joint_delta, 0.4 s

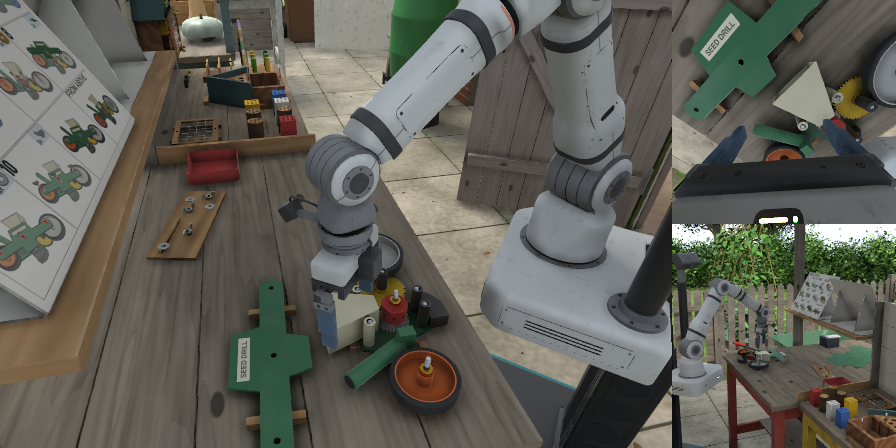R joints -60 27 100 3 56 56, 311 463 101, -6 -1 -100, 5 -100 0, 110. Torso joints 453. Base. Camera 101 865 568, 41 -71 -57, -87 -50 0

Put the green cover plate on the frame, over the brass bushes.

R570543433577553543500 B500500500
